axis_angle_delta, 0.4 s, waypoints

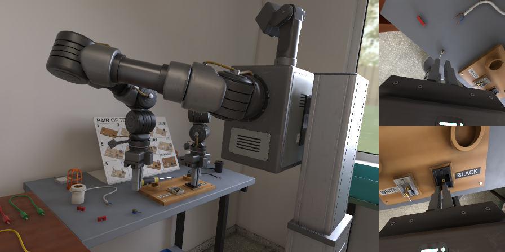R 368 -7 45, 0 0 -100, -2 -100 0, 7. L 360 296 96, 0 -1 -100, 52 -85 0, 13. Base. Camera -284 787 403, 66 -74 -12, -73 -67 9

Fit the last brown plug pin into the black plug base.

right position: 0.0 0.0 -0.7; rotation: 0.14 -0.09 0.99 0.5; gripper: 0.0
left position: 0.0 0.0 0.0
base: 0.0 0.0 -0.1
